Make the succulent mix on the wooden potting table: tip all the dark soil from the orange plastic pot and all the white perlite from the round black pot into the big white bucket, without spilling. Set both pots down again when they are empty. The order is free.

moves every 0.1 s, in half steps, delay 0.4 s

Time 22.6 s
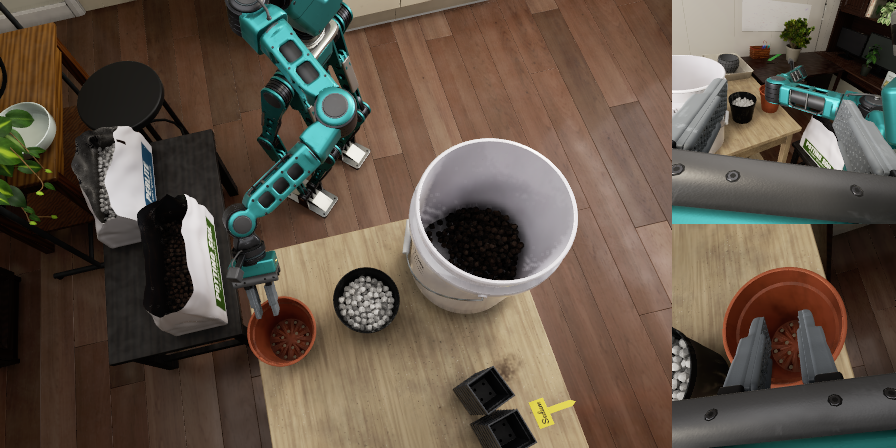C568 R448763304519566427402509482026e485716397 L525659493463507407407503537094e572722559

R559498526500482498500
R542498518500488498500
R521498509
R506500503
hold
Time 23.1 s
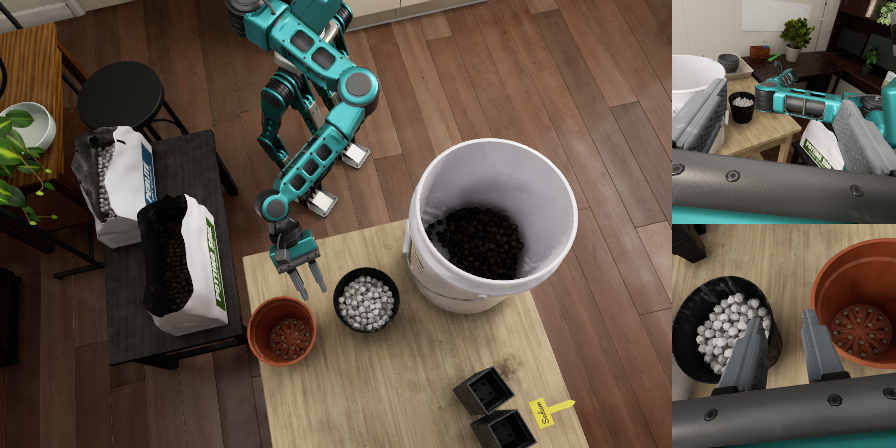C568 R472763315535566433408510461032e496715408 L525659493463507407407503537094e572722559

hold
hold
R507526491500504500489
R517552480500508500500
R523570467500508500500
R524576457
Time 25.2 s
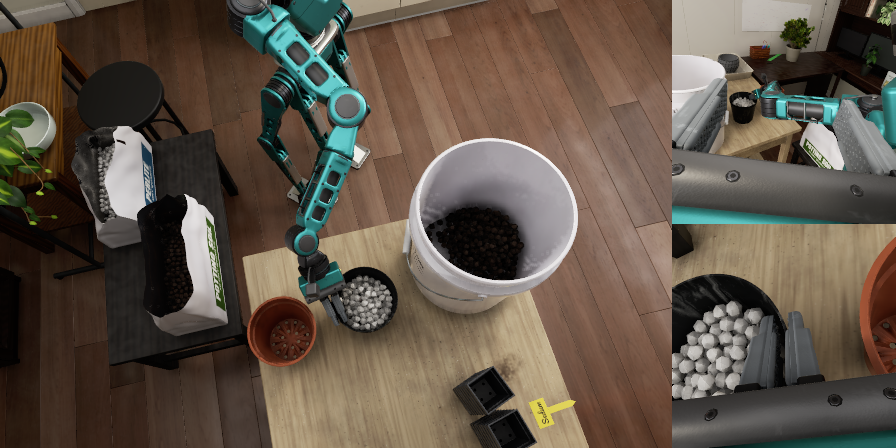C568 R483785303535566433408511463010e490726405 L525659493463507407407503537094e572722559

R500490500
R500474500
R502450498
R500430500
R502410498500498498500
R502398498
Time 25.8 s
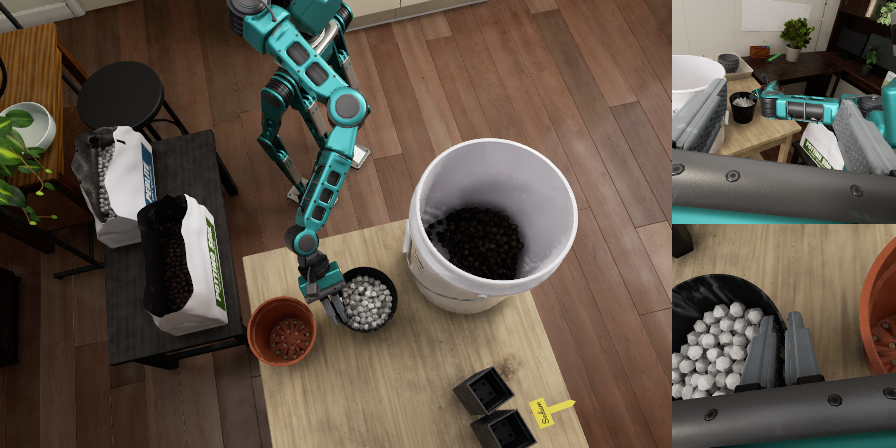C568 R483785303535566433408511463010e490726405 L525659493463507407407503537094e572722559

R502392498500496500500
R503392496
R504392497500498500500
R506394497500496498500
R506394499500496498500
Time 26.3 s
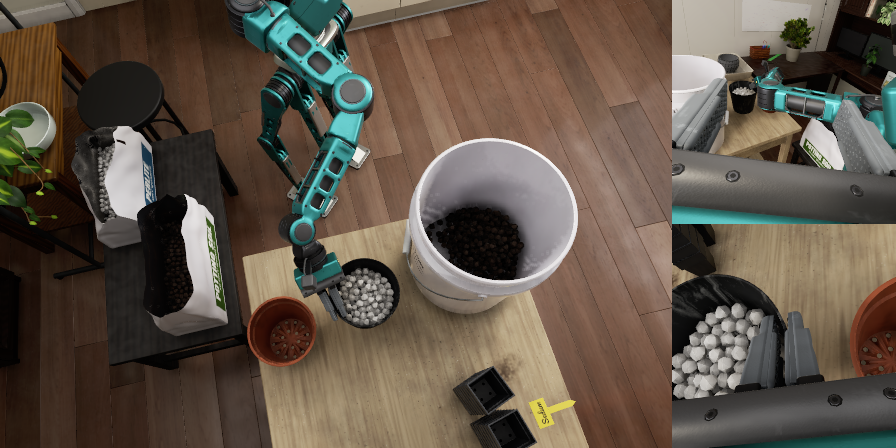C568 R483764302535566433408511462009e494714405 L525659493463507407407503537094e572722559

R506394499500496500500
R510392499500496500500
R510392499
R512394502500496500500
R516396504
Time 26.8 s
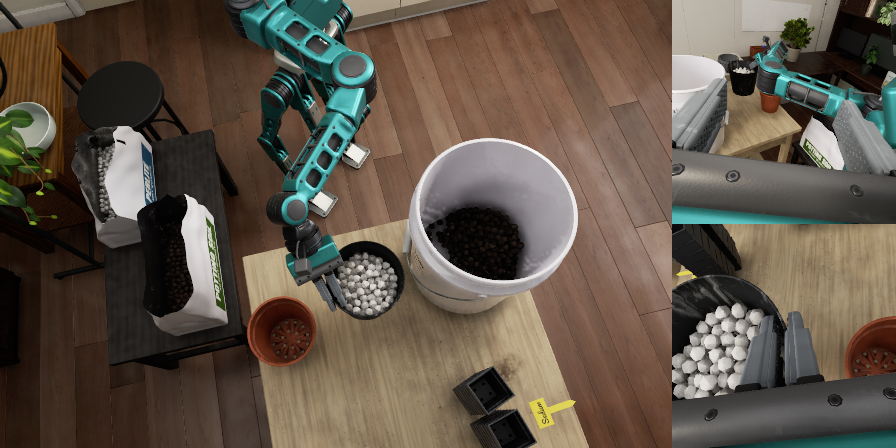C568 R484735302537566435409511459009e495698405 L525659493463507407407503537094e572722559

R525396507498496502500
R535400513497494504500
R548410520495494507500
R559422526492494513500
R568440531489494523500
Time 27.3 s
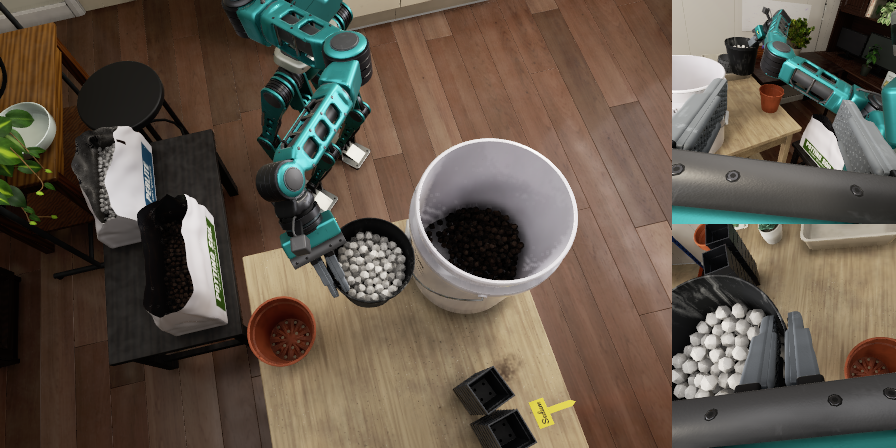C568 R487706302539566436411510456009e492684405 L525659493463507407407503537094e572722559

R568458531486494526500
R553472525487496524500
R534482517489498521500
R517492508
hold
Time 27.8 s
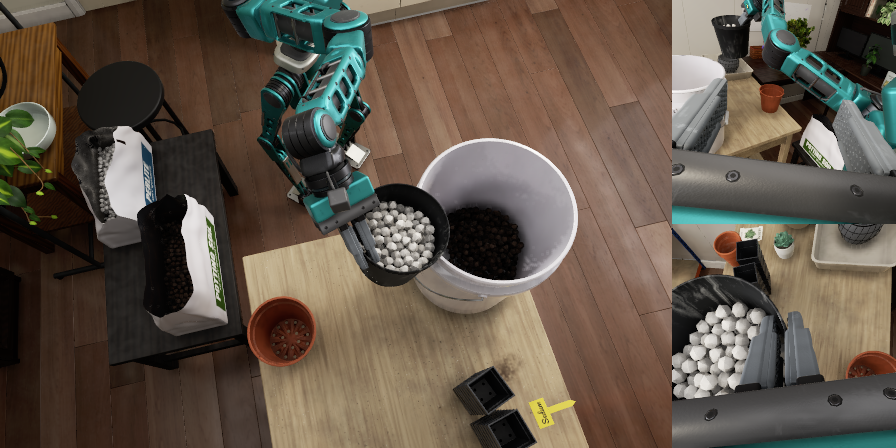C568 R501683308534567434413497451009e493677410 L525659493463507407407503537094e572722559

hold
hold
R511492506497500510500
R522486513491498519500
R534482519486498526500
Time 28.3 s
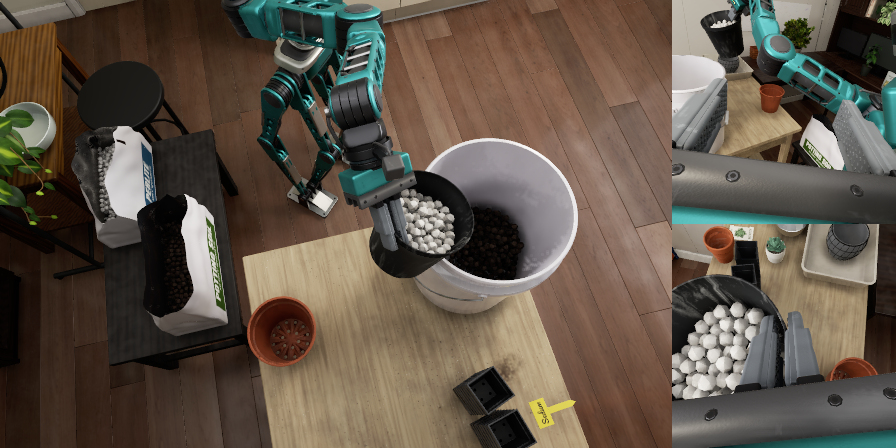C568 R510679312526566429415480451009e498679415 L525659493463507407407503537094e572722559

R540480519484498530500
R542482520484498532500
R540482519482498532500
R538482519481498534500
R536484519481498534500e514514516
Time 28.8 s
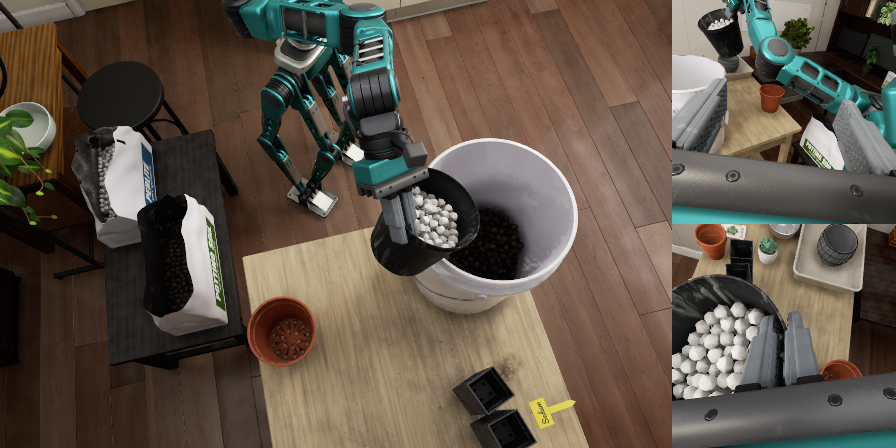C568 R514676314518564426419466451009e500680417 L525659493463507407407503537094e572722559

R538486519482498532500e514514518
R538488519482498532500e512516514
R536490519481498534500
R536490519481498534500
R538492519482498532500
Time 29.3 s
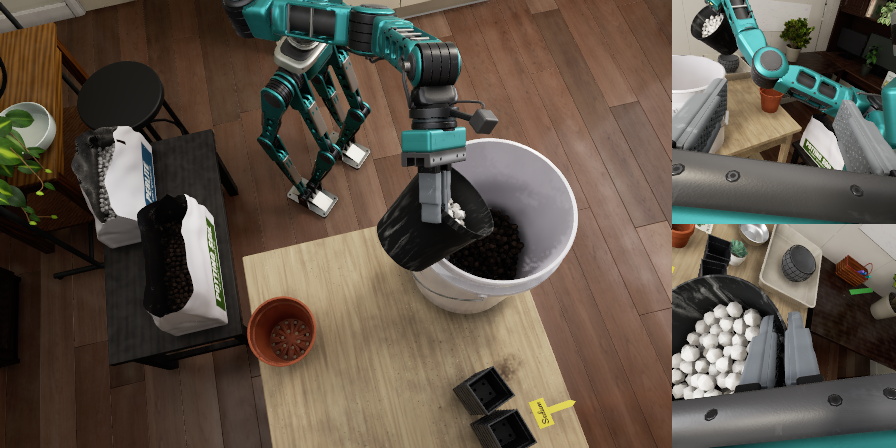C568 R525672319500554416436435458009e504685422 L525659493463507407407503537094e572722559

R538494519482498532500
R538496521481498534500
R538496521481498534500
R540500521481498534500
R539502523481498534500
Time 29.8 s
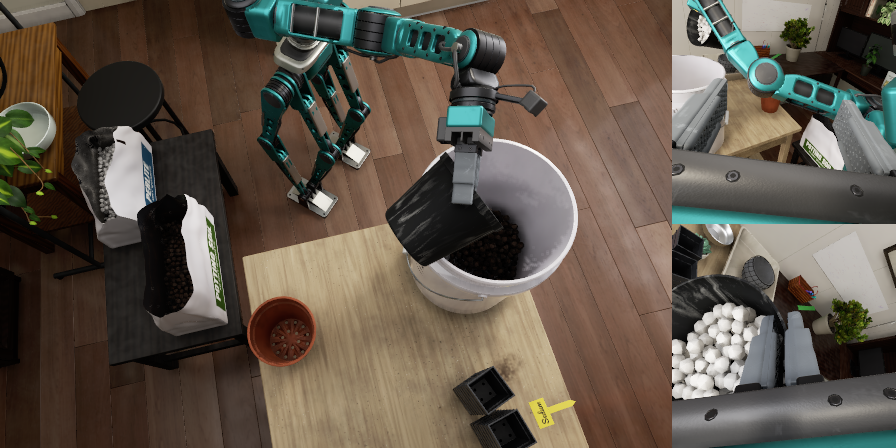C568 R535669325488536408461413471009e507690425 L525659493463507407407503537094e572722559

R541506524480498532500
R541506524480498532500
R541508524479498534500
R539512523479498534500
R539514525481498534500
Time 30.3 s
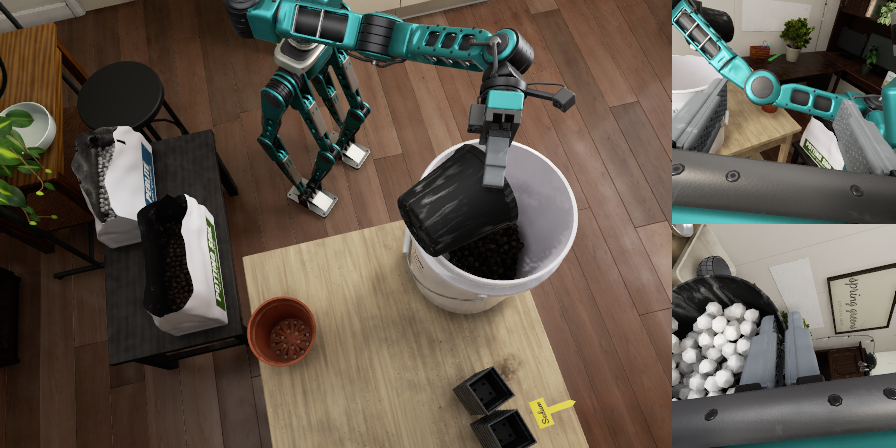C568 R546669331481514403492401487009e508697427 L525659493463507407407503537094e572722559

R539516525481498534500
R539518525480498532500
R539522523480498532500
R537524523479498534500
R535526523479498534500
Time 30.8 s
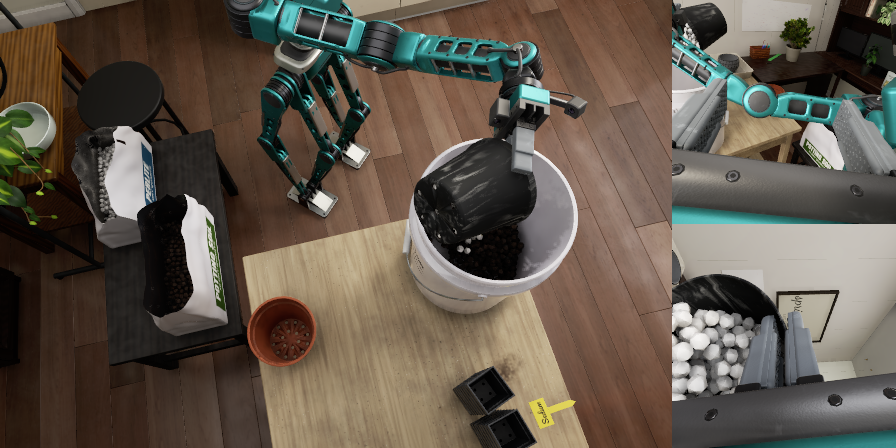C568 R557672337482490402523403506009e509704428 L525659493463507407407503537094e572722559

R533528523480498532500
R530528520480498530500
R526526518482498526500
R519522513487498520500
R509512507492500511500
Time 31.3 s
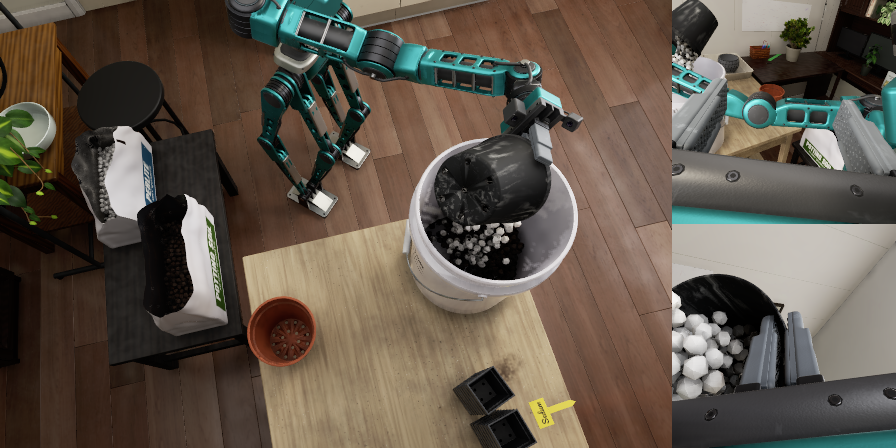C568 R568678344491467406551417524009e509712428 L525659493463507407407503537094e572722559

R502502502497500504500
R500498500
hold
hold
hold
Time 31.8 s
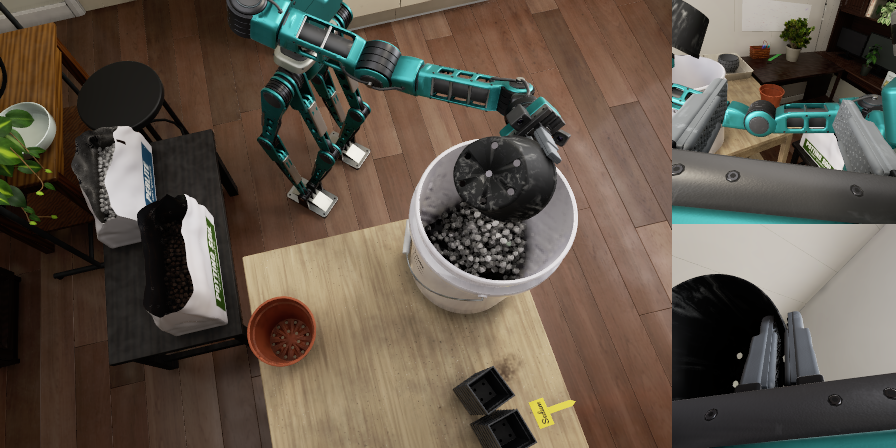C568 R574684348500453412566434535009e508719428 L525659493463507407407503537094e572722559

hold
R493492493505500493500
R481484487510502483500
R470478480515502476500e507480509
R461476475520502470500
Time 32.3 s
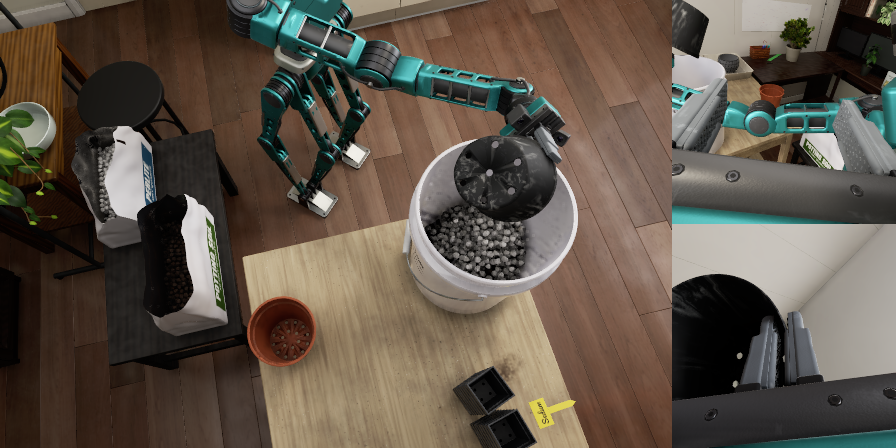C568 R574684348501453412566434535009e507719428 L525659493463507407407503537094e572722559

R454478470520502468500
R448482467518502468500
R442488464520504468500
R439492462520504468500
R435494459518504468500
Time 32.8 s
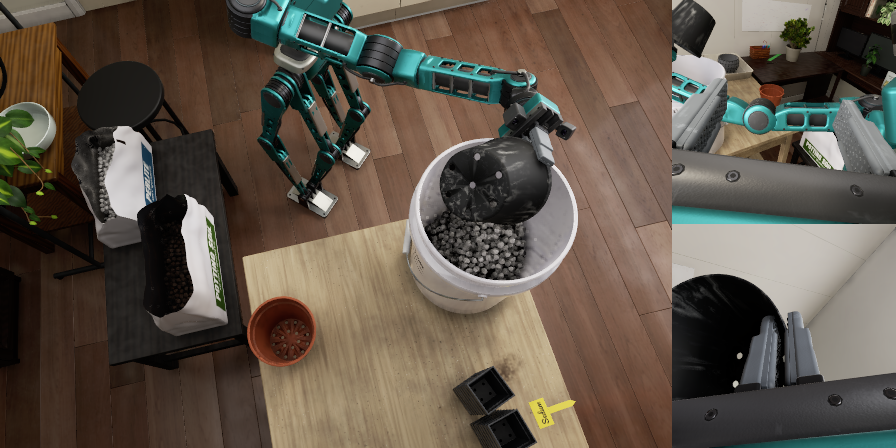C568 R568680344492464407554420526009e509715429 L525659493463507407407503537094e572722559

R431498459518504468500
R425502458518504468500
R423506455518504468500e500492500
R419510455518506468500
R419512455518506468500
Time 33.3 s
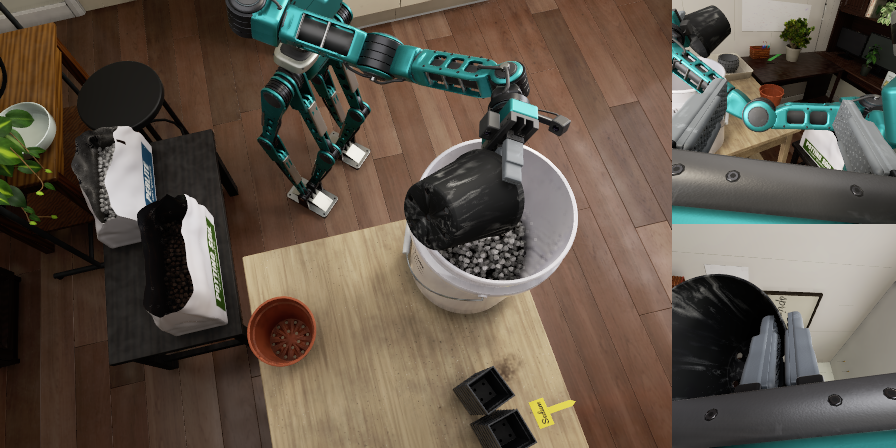C568 R552677334482486403527404509009e509714429 L525659493463507407407503537094e572722559

R415516454518506468500
R413518454516506468500
R411522454516504468500e494480483
R413524454516504468500e493472477
R426534462517506466500
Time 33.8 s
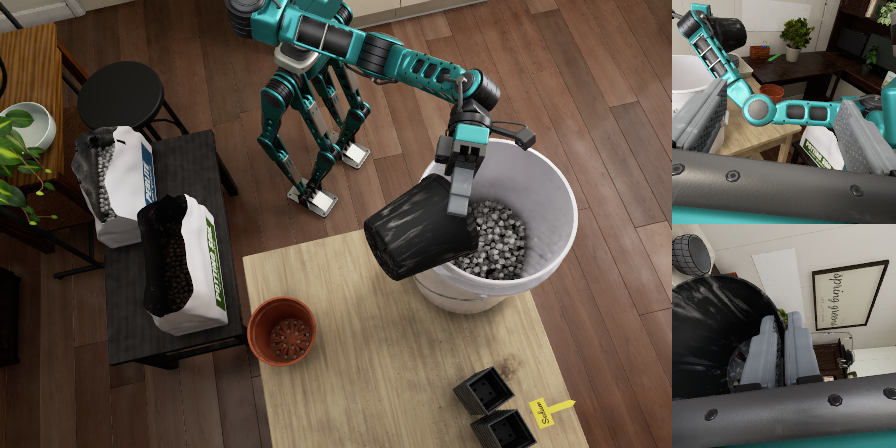C568 R530679321477510403496401491009e509711428 L525659493463507407407503537094e572722559

R439548470517506466500
R454572480516504468500
R463592487516502468500
R469602490515502466500
R469604492515504466500e498518498
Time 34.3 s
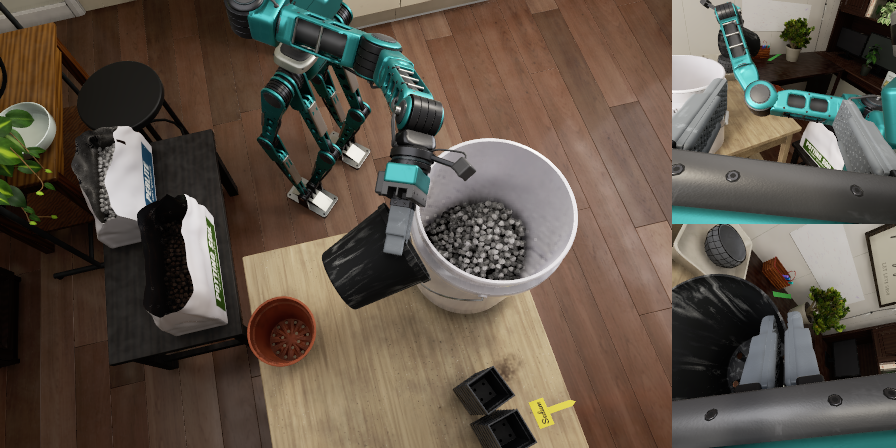C568 R507685309480532408465409476009e506706422 L525659493463507407407503537094e572722559

R469604492516504468500e496514497
R471604494516504468500
R473606494515504466500
R474604495515504466500
R478602495515502466500
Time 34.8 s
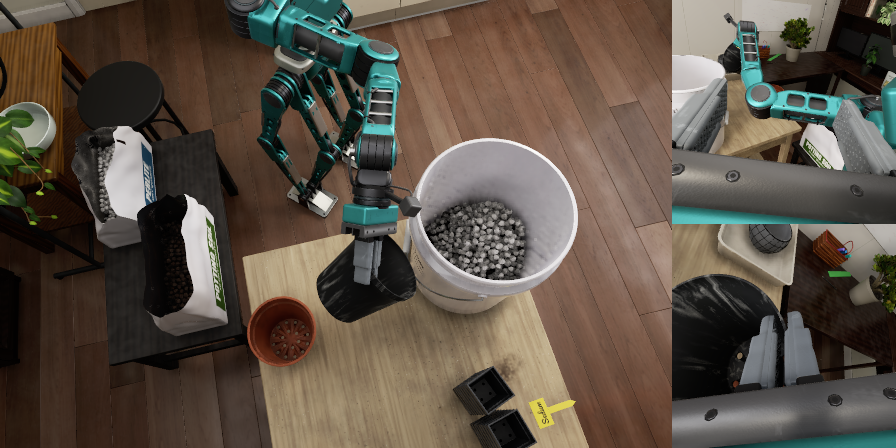C568 R497710305491550414437430466009e505710420 L525659493463507407407503537094e572722559

R478600497515504466500
R480598497513504465500
R482596498513504465500
R486594500513504465500
R488594502515504466500
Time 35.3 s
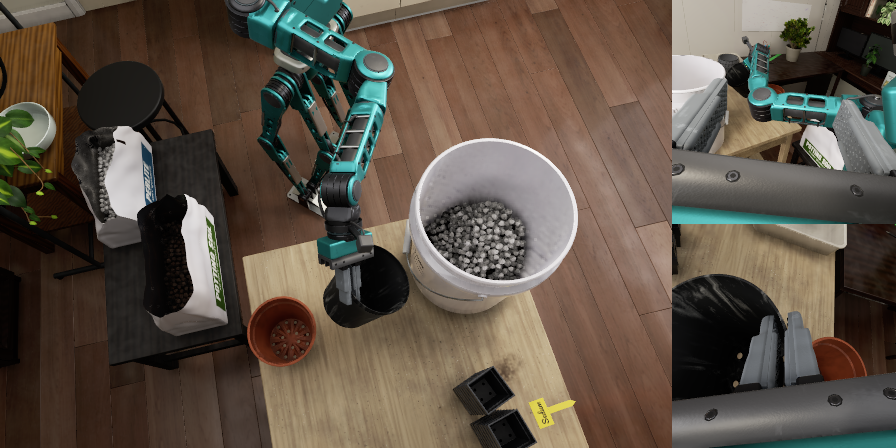C568 R489739303507563422418459460009e503715417 L525659493463507407407503537094e572722559

R490592501512504469500
R492588501510504473500
R496570501507504481500
R498550502504502488500
R500538500
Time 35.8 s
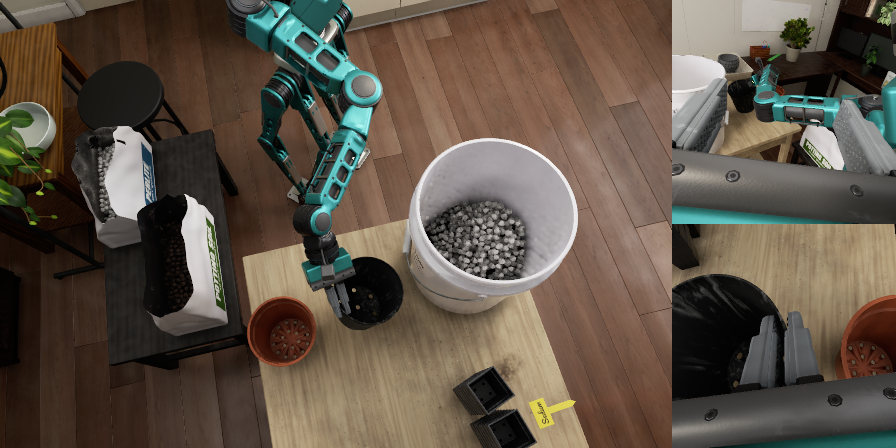C568 R485766303526567430408494460009e496723410 L525659493463507407407503537094e572722559

R500528500500500498500
R500514500
R498504500
hold
hold
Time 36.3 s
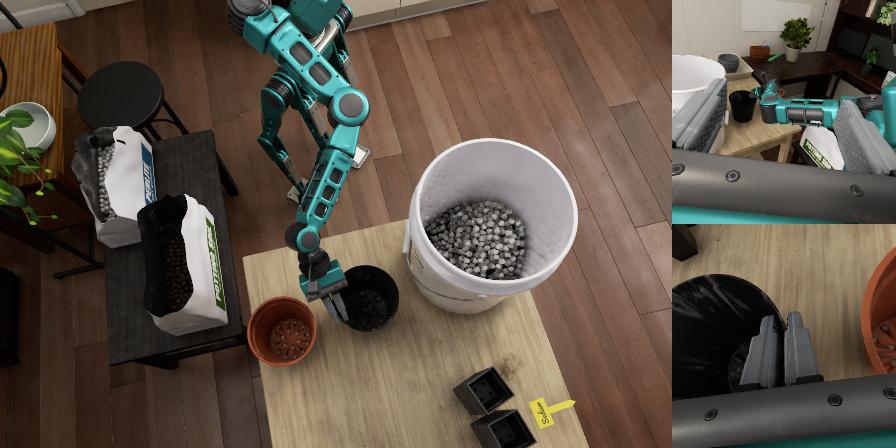C568 R484783303534566433408510463009e490730407 L525659493463507407407503537094e572722559

R500502500500500500517
hold
hold
hold
hold
hold
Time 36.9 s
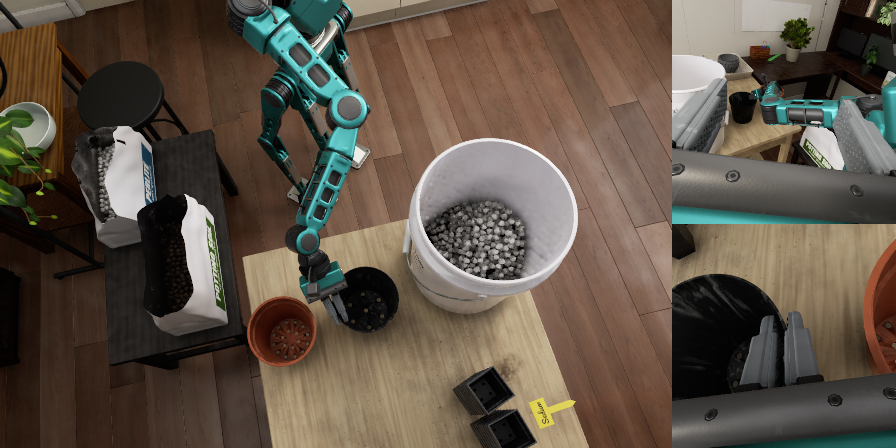C568 R484785303535565433408512463009e489731407 L525659493463507407407503537094e572722559

R500496502
R497480506
R494460511
R492438517
R489420521500500500540
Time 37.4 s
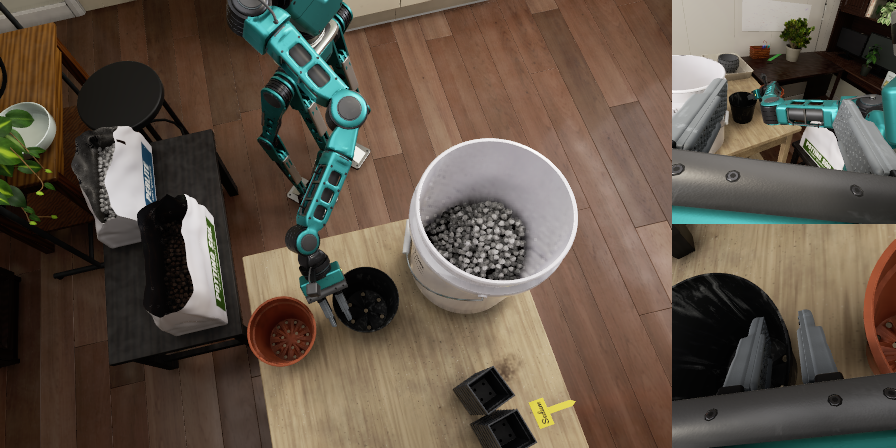C568 R484785303535565433408511463026e489731407 L525659493463507407407503537094e572722559

R486408526500500500540
R484406530502500500540
R482414532502500500540
R482430532500498500540
R486448526500498500540
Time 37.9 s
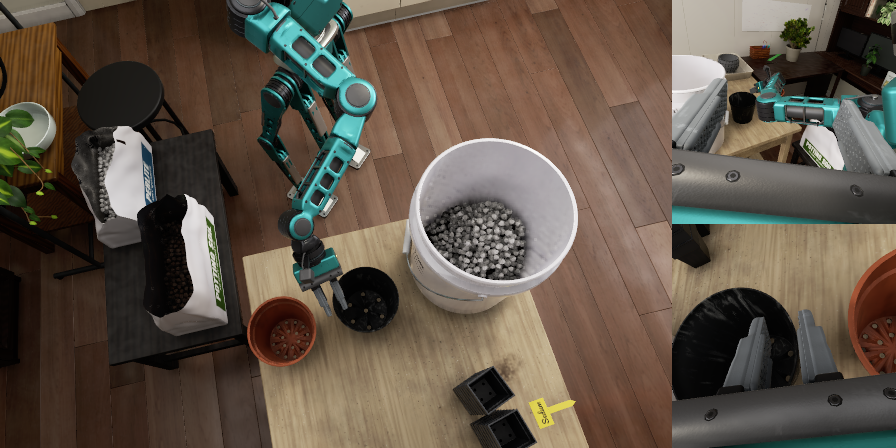C568 R481770307535565433408511463029e494725409 L525659493463507407407503537094e572722559

R489466519500500500534
R495484509
hold
R500500500
hold
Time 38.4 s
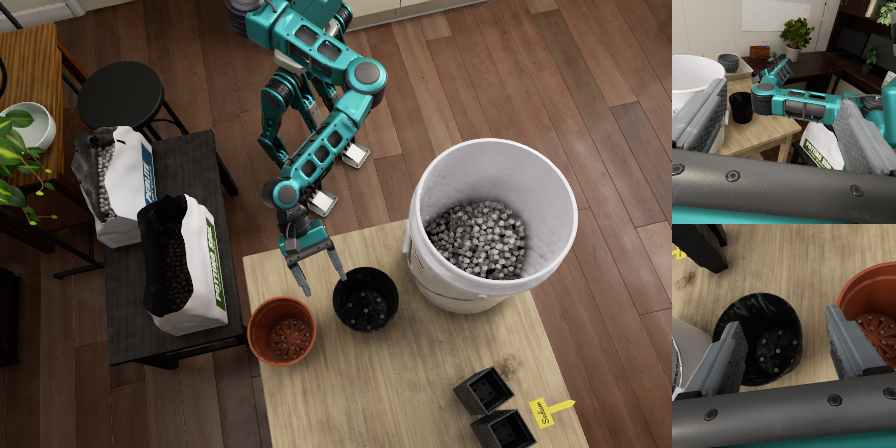C568 R477750316535566433408511463074e500714412 L525659493463507407407503537094e572722559

hold
hold
hold
hold
hold
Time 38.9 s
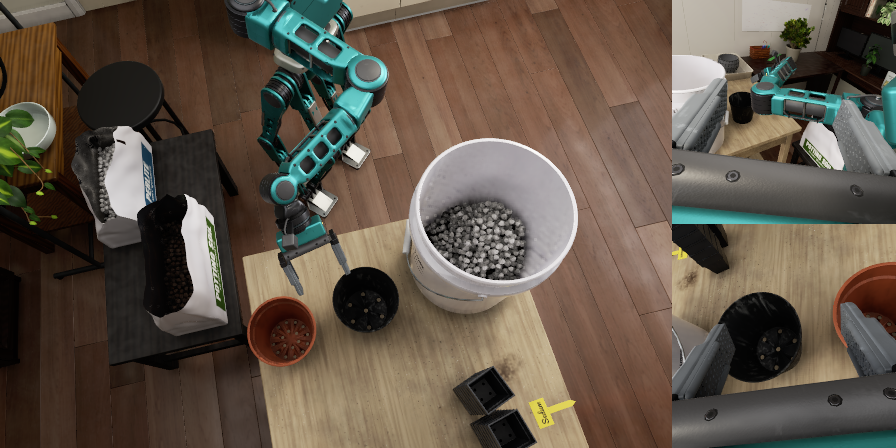C568 R476749316535566433408511463094e500713413 L525659493463507407407503537094e572722559

hold
hold
hold
hold
hold
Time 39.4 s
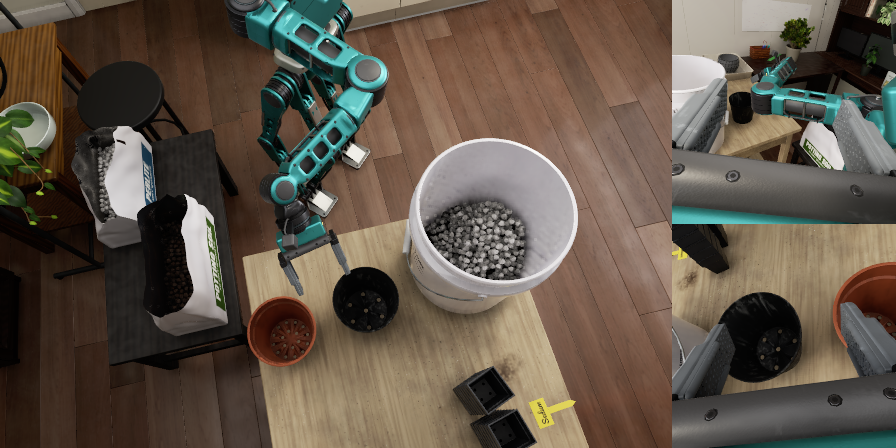C568 R476749316535566433408511463094e500713413 L525659493463507407407503537094e572722559

done
